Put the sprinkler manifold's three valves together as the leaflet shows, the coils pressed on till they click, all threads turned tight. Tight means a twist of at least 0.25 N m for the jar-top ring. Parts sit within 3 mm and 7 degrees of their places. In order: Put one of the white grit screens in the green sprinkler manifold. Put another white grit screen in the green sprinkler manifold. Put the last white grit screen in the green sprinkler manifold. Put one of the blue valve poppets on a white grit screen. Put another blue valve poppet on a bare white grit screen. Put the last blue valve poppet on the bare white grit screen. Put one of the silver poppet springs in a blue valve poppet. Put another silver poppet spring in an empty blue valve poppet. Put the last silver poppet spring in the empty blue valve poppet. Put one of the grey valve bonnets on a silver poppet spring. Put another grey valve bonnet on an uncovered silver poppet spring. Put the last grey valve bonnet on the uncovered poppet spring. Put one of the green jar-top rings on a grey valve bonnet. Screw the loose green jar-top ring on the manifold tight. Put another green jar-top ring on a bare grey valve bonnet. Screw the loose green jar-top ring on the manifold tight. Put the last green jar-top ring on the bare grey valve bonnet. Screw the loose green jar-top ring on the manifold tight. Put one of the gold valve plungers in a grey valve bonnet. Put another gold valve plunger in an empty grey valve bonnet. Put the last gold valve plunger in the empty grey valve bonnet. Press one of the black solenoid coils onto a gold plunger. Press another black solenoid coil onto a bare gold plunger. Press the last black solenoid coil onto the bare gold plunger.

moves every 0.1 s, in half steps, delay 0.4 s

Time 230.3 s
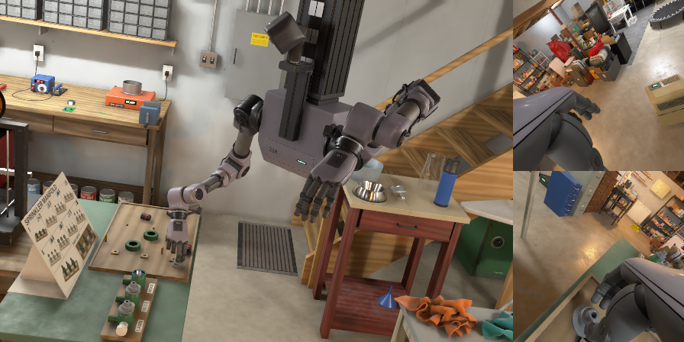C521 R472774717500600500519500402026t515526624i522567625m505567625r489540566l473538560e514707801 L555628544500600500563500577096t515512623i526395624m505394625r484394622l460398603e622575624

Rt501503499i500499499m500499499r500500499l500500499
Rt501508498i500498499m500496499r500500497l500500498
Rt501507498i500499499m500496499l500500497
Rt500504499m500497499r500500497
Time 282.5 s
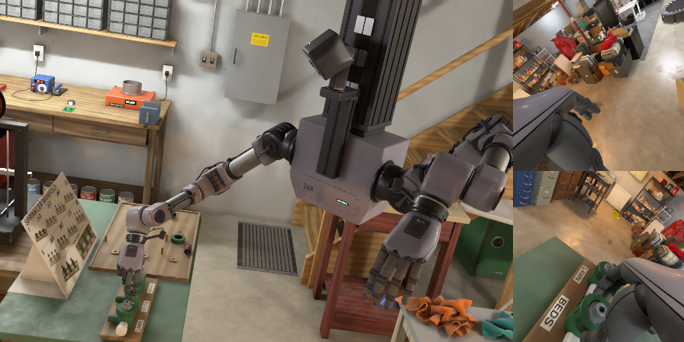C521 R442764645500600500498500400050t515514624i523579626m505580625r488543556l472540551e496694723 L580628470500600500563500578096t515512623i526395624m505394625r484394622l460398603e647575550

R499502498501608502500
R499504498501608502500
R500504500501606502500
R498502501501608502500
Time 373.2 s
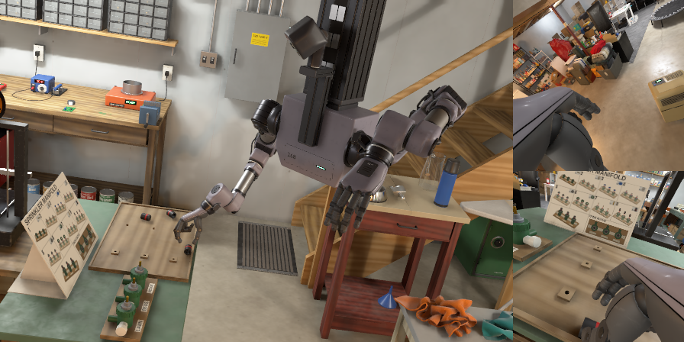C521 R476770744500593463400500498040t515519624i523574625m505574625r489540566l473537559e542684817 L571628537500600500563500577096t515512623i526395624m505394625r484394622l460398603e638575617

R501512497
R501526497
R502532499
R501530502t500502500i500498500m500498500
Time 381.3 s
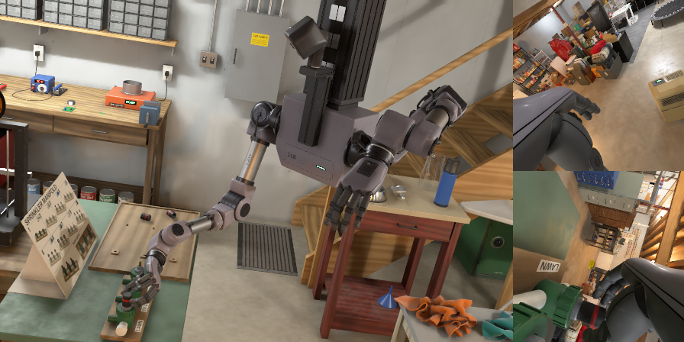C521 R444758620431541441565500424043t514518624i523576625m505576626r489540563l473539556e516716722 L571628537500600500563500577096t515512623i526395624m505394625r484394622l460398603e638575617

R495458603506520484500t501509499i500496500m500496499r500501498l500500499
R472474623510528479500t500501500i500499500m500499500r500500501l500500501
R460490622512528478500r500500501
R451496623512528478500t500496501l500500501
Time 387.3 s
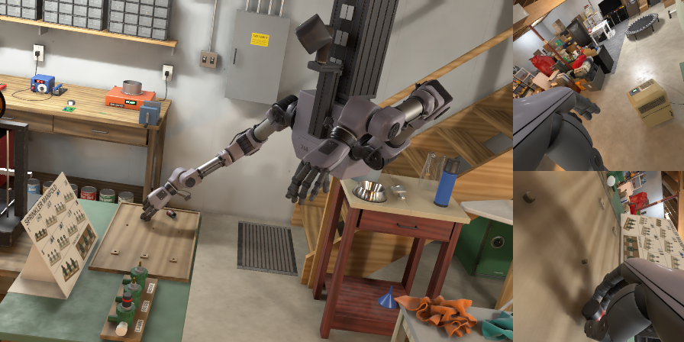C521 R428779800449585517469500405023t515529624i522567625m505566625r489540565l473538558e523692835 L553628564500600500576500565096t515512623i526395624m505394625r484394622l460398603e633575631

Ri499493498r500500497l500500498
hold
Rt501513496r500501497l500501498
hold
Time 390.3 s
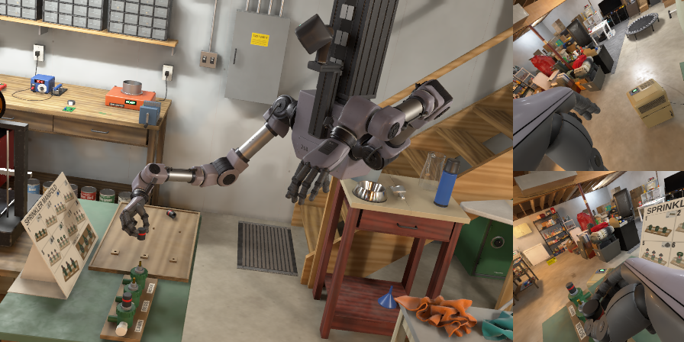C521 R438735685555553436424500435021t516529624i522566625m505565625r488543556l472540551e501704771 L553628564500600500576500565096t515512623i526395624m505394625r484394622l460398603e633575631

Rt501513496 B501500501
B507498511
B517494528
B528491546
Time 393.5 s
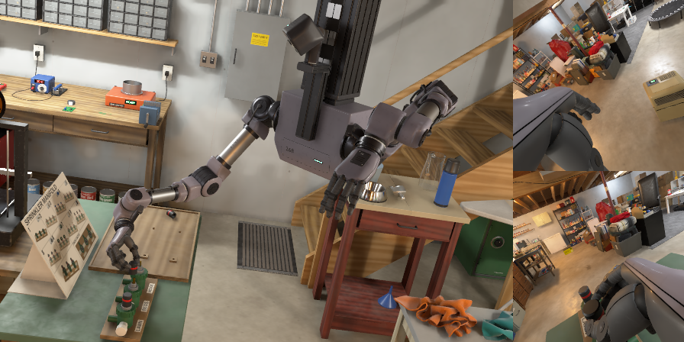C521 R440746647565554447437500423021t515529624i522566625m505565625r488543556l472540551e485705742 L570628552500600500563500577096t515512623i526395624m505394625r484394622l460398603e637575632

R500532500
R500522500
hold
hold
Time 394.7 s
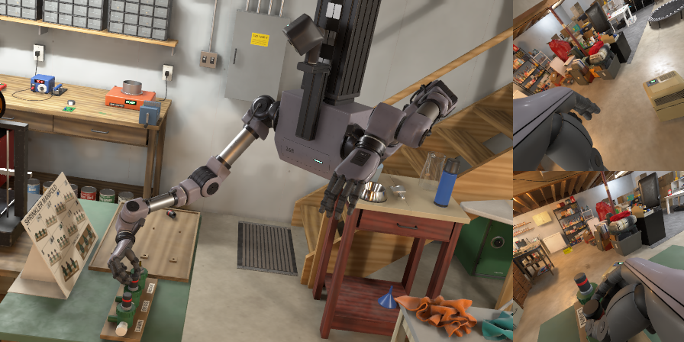C521 R441757646565554446437499423020t515530624i522566625m505565625r488543556l472540551e485703737 L570628552500600500563500577096t515512623i526395624m505394625r484394622l460398603e637575632

R505524504503500501500
hold
R505520504
hold
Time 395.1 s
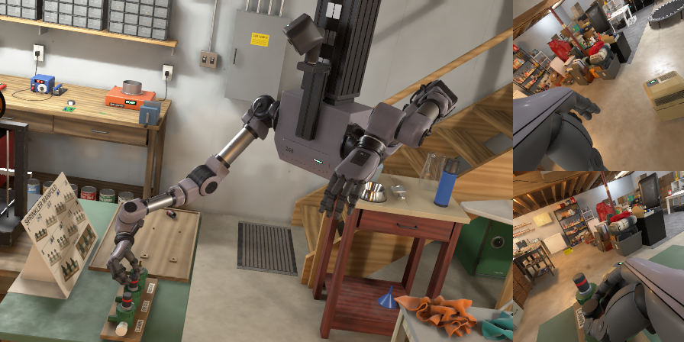C521 R441758645565554446437498422020t517529624i522565625m505563624r488543556l472540551e484702736 L570628552500600500563500577096t515512623i526395624m505394625r484394622l460398603e637575632

hold
R505510504t500527490i499488496m500490496
R505500504t500509498i500496499m500496499
R507496503t500499500i500501500m500500499
R506494501m500500499
Rt501498500m500499499
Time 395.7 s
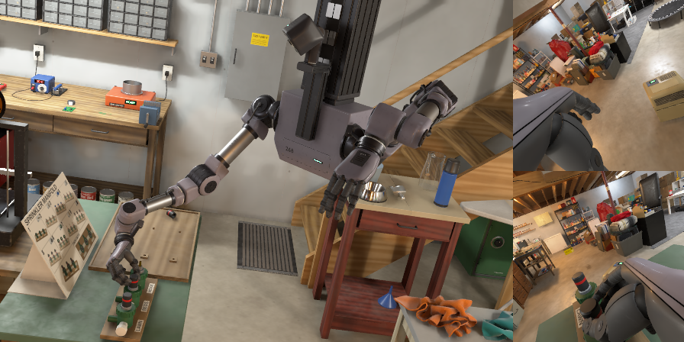C521 R440758646565554446437498422019t519529624i522564625m505562624r488543556l472540550e483701735 L570628552500600500563500577096t515512623i526395624m505394625r484394622l460398603e637575632

Ri500499500m500499500
Rt500497500i500501500m500501500
Rt499493500i501506500m500506500r500499503l500499502
Rt497491500i501510500m500510500r500498506l501498505
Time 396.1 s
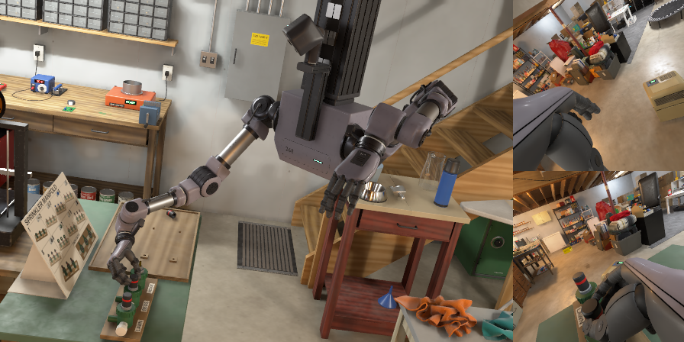C521 R441757646564555447437499423024t518528624i522567625m505566624r488543556l472540550e485703736 L570628552500600500563500577096t515512623i526395624m505394625r484394622l460398603e637575632

R500500500m500509501r500497507l501498506
Rt497497500i500503500m500504501r500499505l500498505
Ri500499500r500500504l500499504
R498496501m500499500
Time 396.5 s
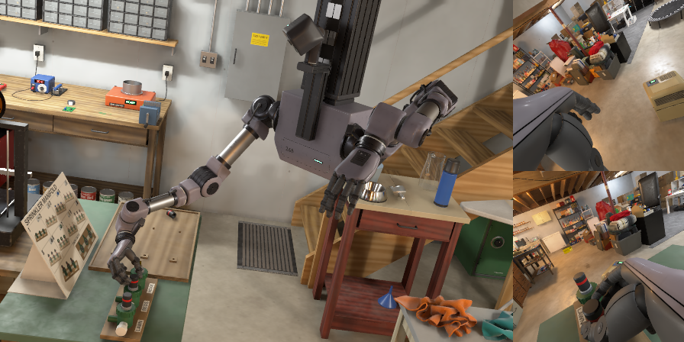C521 R441757646565555447437499423032t519523624i523571625m505570624r488542558l472540552e485703737 L570627552500600500563500577096t515512623i526395624m505394625r484394622l460398603e637575632

R489472509r500500502l500500502
R480448520501500497500t500501500i500498500m500499500
R471438540505504490500m500499500
R471450559512508478500i500499500
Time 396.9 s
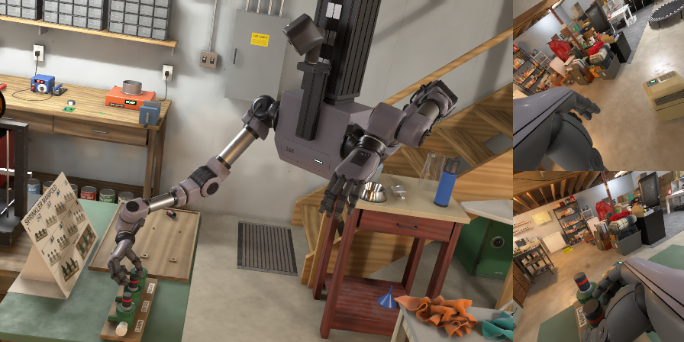C521 R441757646565555447437499422043t515518624i523576625m505576625r489540565l473537558e485703737 L570628552500600500563500577096t515512623i526395624m505394625r484394622l460398603e637575632

R480484575521512463500
R488516584530516450500
R492532591532522443500
R493534595535526444500
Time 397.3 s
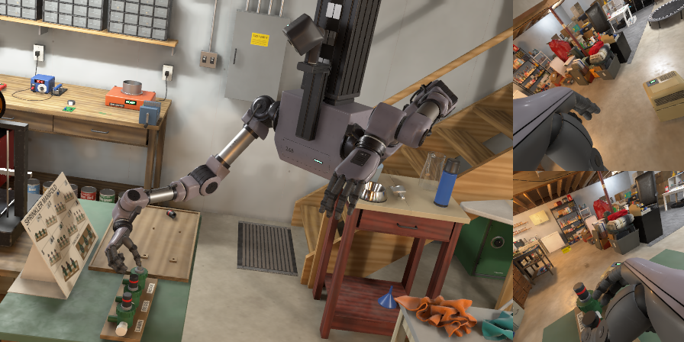C521 R437747652566553447435504424041t515519624i523574625m505575625r489540566l473537559e484705742 L570628552500600500563500577096t515512623i526395624m505394625r484394622l460398603e637575632

R495536596536526448500
R497538598538526449500
R500542603539526451500
R502544606542528454500
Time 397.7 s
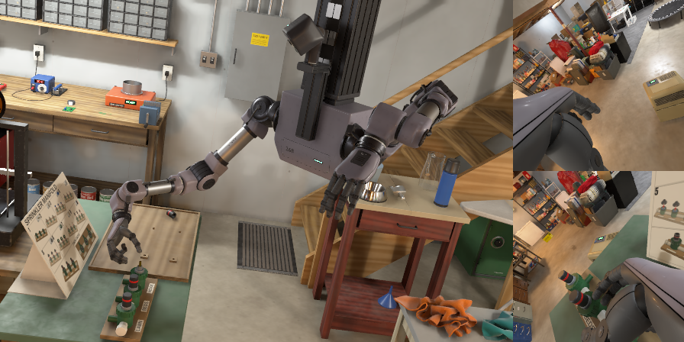C521 R434749670575539447434542438040t515519624i523574625m505575625r489540566l473537559e482705754 L570628552500600500563500577096t515512623i526395624m505394625r484394622l460398603e637575632

R506544608543530456500
R504540609546532456500
R502534610547532458500
R501528609546532461500
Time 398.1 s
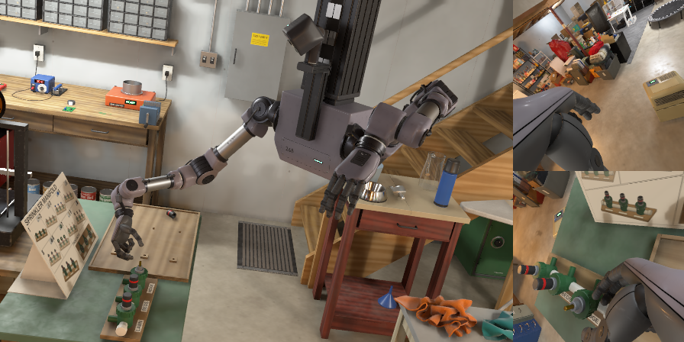C521 R434757690576527441447578466040t515519624i523574625m505575625r489540566l473537559e480704766 L570628552500600500563500577096t515512623i526395624m505394625r484394622l460398603e637575632

R502524610547534462500
R502518610548534467500
R502514613550534467500
R504512612551536469500
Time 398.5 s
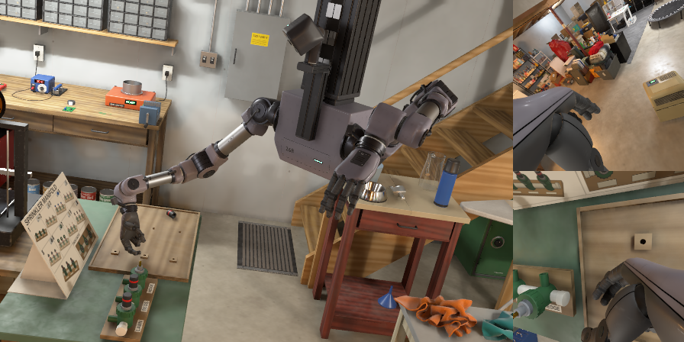C521 R434764712569525432470595505040t515519624i523574625m505575625r489540566l473537559e480702778 L570628552500600500563500577096t515512623i526395624m505394625r484394622l460398603e637575632

R505508611551536472500
R509506613552536473500
R512504614553536475500
R519506614556536476500
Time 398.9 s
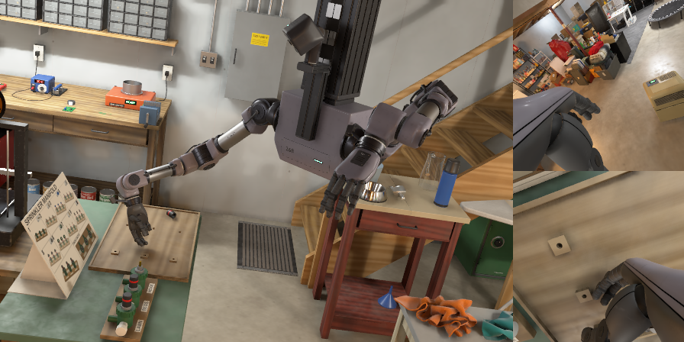C521 R434768735558534426499591542040t515519624i523574625m505575625r489540566l473537559e480698789 L570628552500600500563500577096t515512623i526395624m505394625r484394622l460398603e637575632

R525506612556536476500
R530506609555534479500
R533502610556534480500
R536500610557534482500
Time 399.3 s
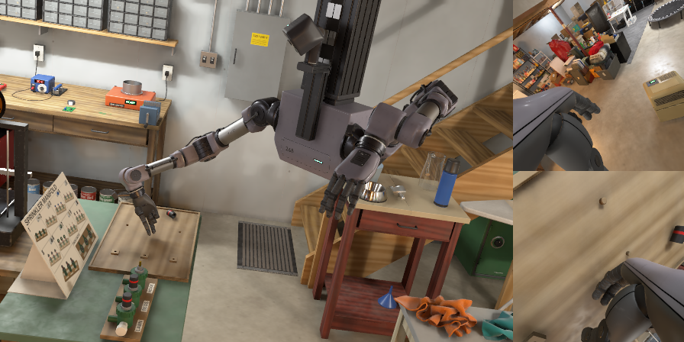C521 R436770759546553428529567568040t515519624i523574625m505575625r489540566l473537559e479693798 L570628552500600500563500577096t515512623i526395624m505394625r484394622l460398603e637575632

R535496609557534482500
R534496607554530484500
R527496611538520489500
R521498613520510494500
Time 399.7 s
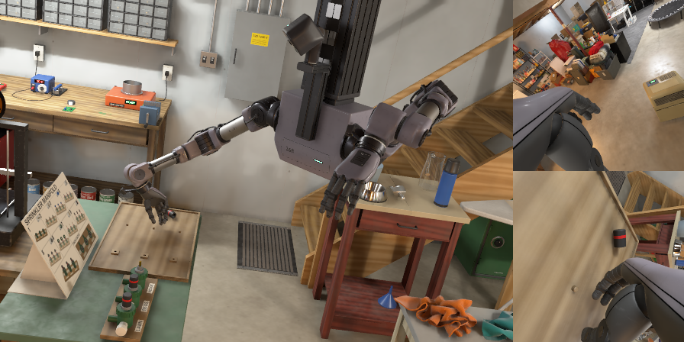C521 R442772782538572443556531577040t515519624i523574625m505575625r489540566l473537559e480689805 L570628552500600500563500577096t515512623i526395624m505394625r484394622l460398603e637575632

R511498598
R505498566
R501500535
hold
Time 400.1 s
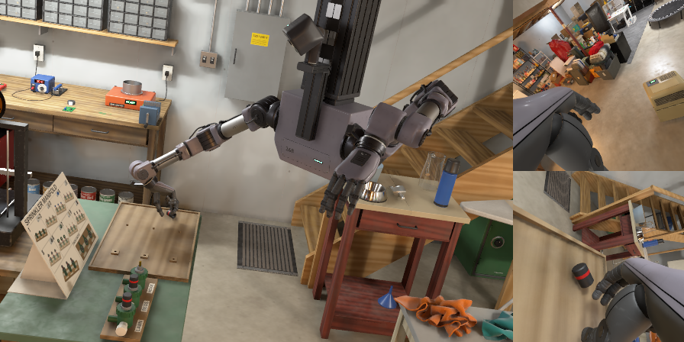C521 R448772806537585461571501570040t515519624i523574625m505575625r489540566l473537559e481685810 L570627552500600500563500577096t515512623i526395624m505394625r484394622l460398603e637575632

hold
hold
R500514500
R500526500
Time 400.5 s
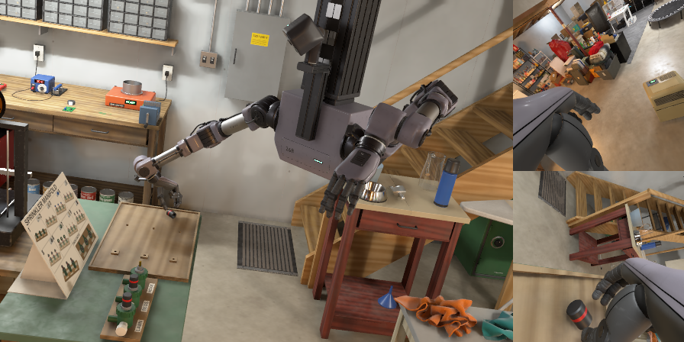C521 R449771818537585462572500570040t515519624i523574625m505575625r489540566l473537559e481683813 L570628552500600500563500577096t515512623i526395624m505394625r484394622l460398603e637575632

R502534499
R500530500t500502500i500498500m500498500
R502524499t500505500i499495500m500495500
R501516497t500508500i499491500m500491500
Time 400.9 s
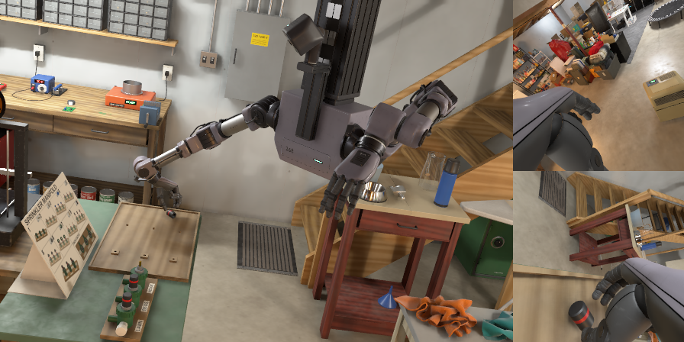C521 R449773818537585462572500570040t515519624i523574625m505575625r489540566l473537559e481684812 L570628552500600500563500577096t515512623i526395624m505394625r484394622l460398603e637575632

Rt500510500i499490500m500490500
Rt500511500i499492500m500489500
Rt500499500i500501500m500498500
Rt501505498i500497498m500499498
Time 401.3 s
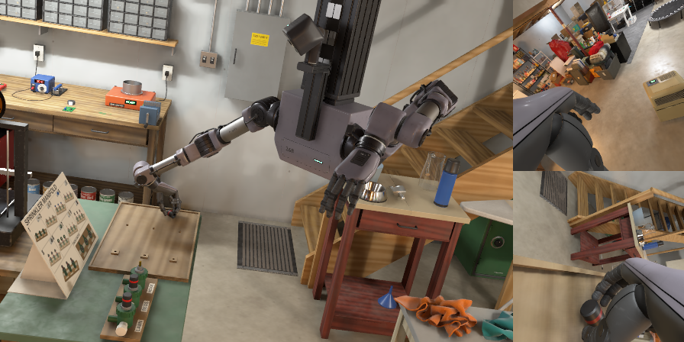C521 R449779818537585462572500570034t515522625i523571625m505571625r489540566l473537559e481690804 L570628552500600500563500577096t515512623i526395624m505394625r484394622l460398603e637575632

Rt501511496i500494498m500497497r500500497l500500498
Rt501516495i499492498m500494497
Rt501514496r500500497l500500497
Ri499491498r500500497
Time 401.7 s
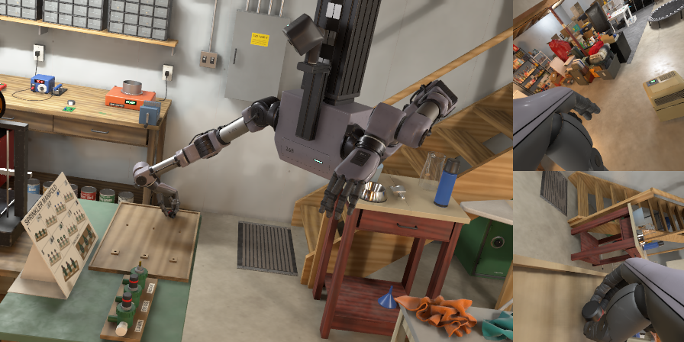C521 R449779818537585462572500570025t515526625i522566626m505565626r489540566l473537559e481691803 L570628552500600500563500577096t515512623i526395624m505394625r484394622l460398603e637575632

R499496498500498500500l500500498
R495482489499492506500r500500497l500500498
R494468473500480512500
R495466448500464519500m500494498r500501497l500500498
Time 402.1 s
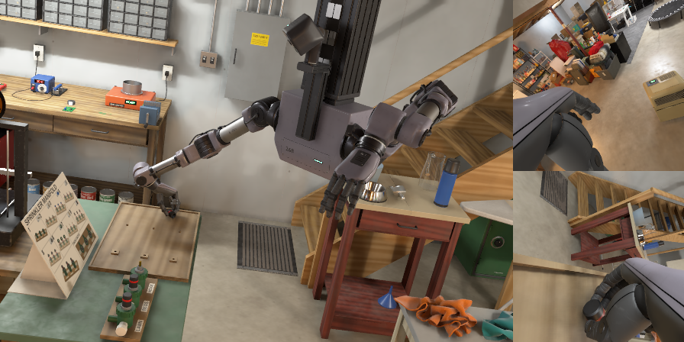C521 R449779818537585462572500570022t515529624i522566625m505565625r489540563l473537557e481691803 L570628552500600500563500577096t515512623i526395624m505394625r484394622l460398603e637575632

R497474421497452525500
R498478408495446529500r500501498l500501498
R497478404496440531500
R495478403496438531500r500501498l500501498
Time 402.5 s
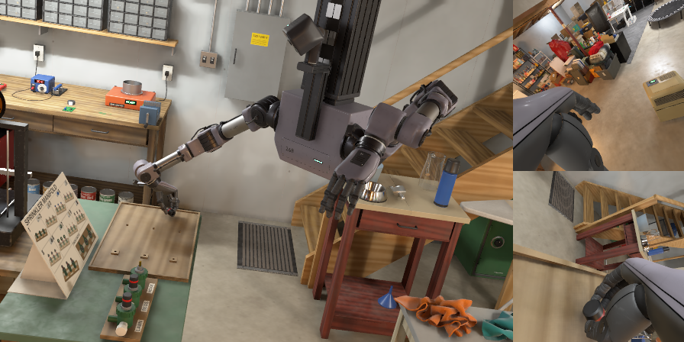C521 R448775814536587467564503577021t515528624i522565626m505565625r489540559l473537555e483687811 L570628552500600500563500577096t515512623i526395624m505394625r484394622l460398603e637575632

R495478403495438532500
R495478403496438534500
R495480403497440535500r500501500l500501499
R495482403497440535500
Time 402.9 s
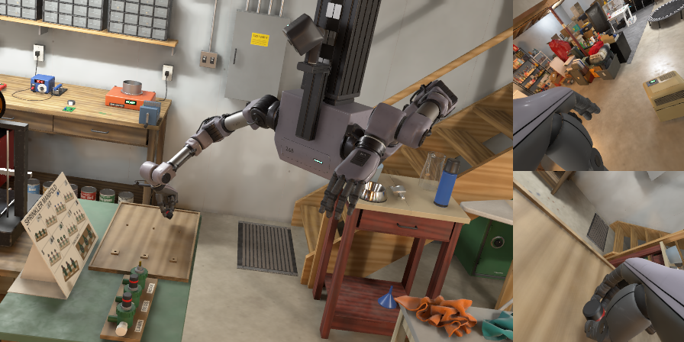C521 R447771796528594478526514595021t515528624i522565626m505564625r488542557l473538553e486678821 L570628552500600500563500577096t515512623i526395624m505394625r484394622l460398603e637575632

R494480406497440535500
R496480405498438534500
R497480407498438534500
R496480405497438535500
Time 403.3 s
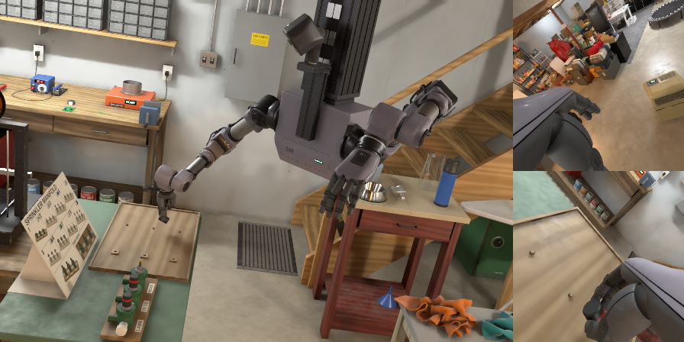C521 R446766777513598485479518596021t515528624i522565626m505564625r488543556l472539551e497689819 L570628552500600500563500577096t515512623i526395624m505394625r484394622l460398603e637575632

R495482408495438532500
R492482410485438521500
R488482412474438507500
R485482414467438497500
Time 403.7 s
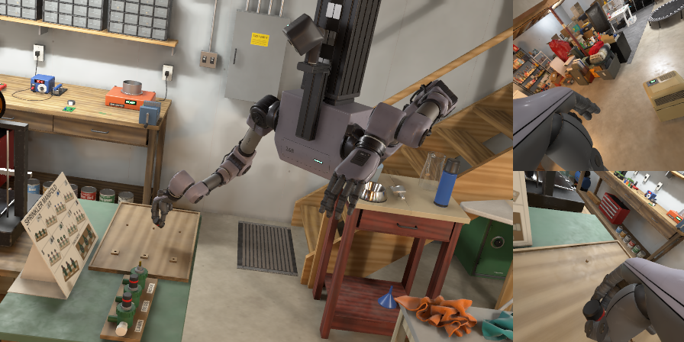C521 R444761757495599485437509577021t515528624i522565626m505564625r488543556l472539551e515706808 L570628552500600500563500577096t515512623i526395624m505394625r484394622l460398603e637575632

R486482412464436492500
R486482412464436492500
R486482412466438491500
R486484412466438491500
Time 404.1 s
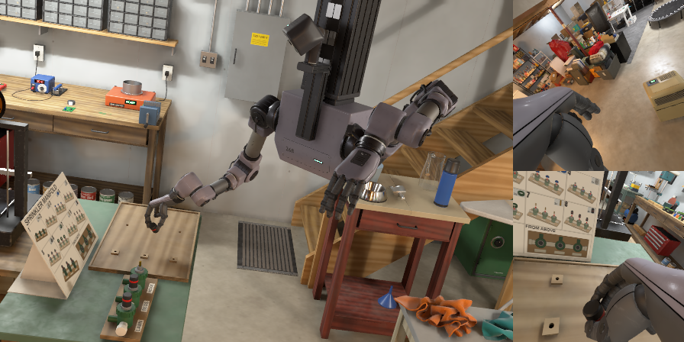C521 R442758740491596473412506547021t515528624i522565626m505564625r488543556l472539551e523710804 L570628552500600500563500577096t515512623i526395624m505394625r484394622l460398603e637575632

R482482407464436492500
R479482409464436492500
R480482410466440491500
R479482409467440493500
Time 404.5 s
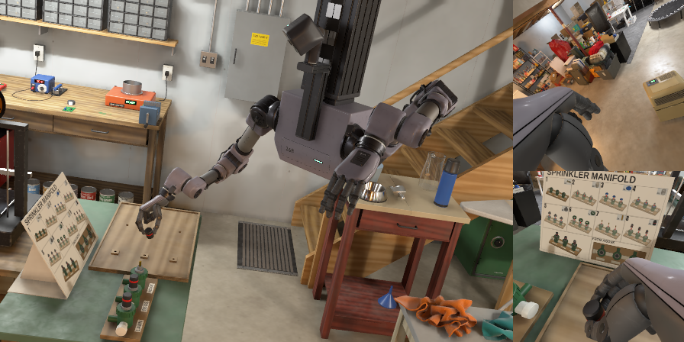C521 R440753719517585450402517497021t515528624i522565626m505564625r488543556l472539551e511705808 L570628552500600500563500577096t515512623i526395624m505394625r484394622l460398603e637575632

R480482403467438493500
R480480403464438492500
R482478407466440491500
R487486420473454496500
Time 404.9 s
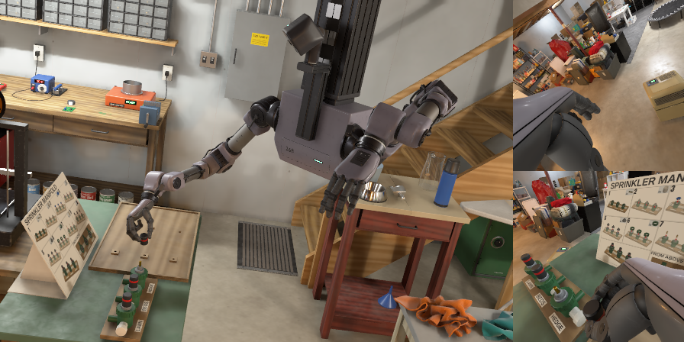C521 R439750702542572445412517456021t515528624i522565626m505564625r488543556l472539551e496704800 L570628552500600500563500577096t515512623i526395624m505394625r484394622l460398603e637575632

R492496436483472496500
R498504463492486498500
hold
hold
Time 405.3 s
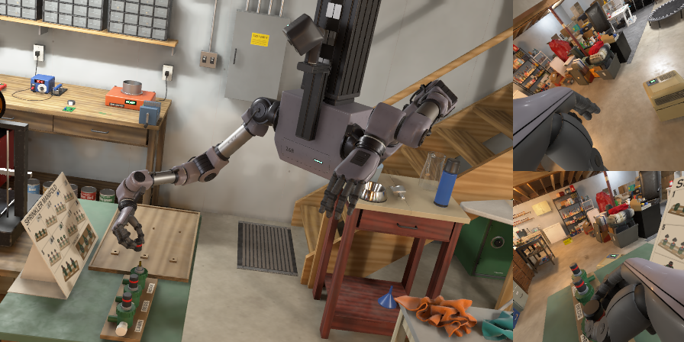C521 R436745681570556455444504417021t515528624i522565626m505564625r488543556l472539551e482704774 L570628552500600500563500577096t515512623i526395624m505394625r484394622l460398603e637575632

hold
R516502492502502503500
R532506484500500504500
R534518483499500506500
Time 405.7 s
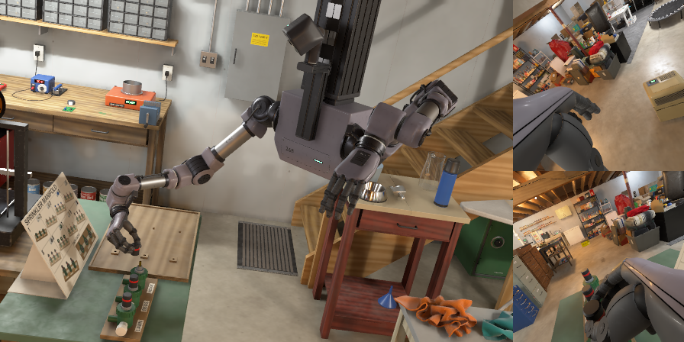C521 R435745675574553459452500412021t515528624i522565626m505564625r488543556l472539551e477702758 L570628552500600500563500577096t515512623i526395624m505394625r484394622l460398603e637575632

R518526488
R507532496
R502534499
R500534500
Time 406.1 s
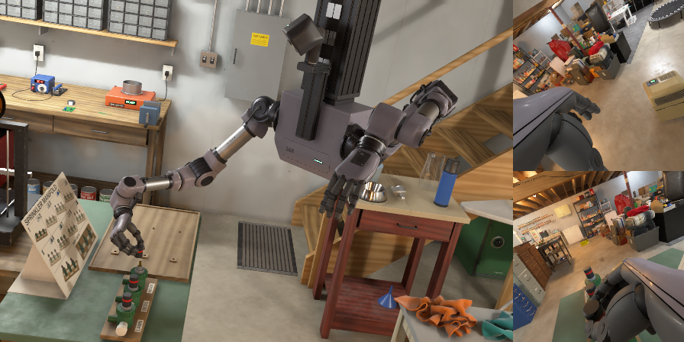C521 R440746673573554459452499413021t515528624i522565626m505564625r488543556l472539551e480704760 L570628552500600500563500577096t515512623i526395624m505394625r484394622l460398603e637575632

R502532499
R501520502
R500508500
hold
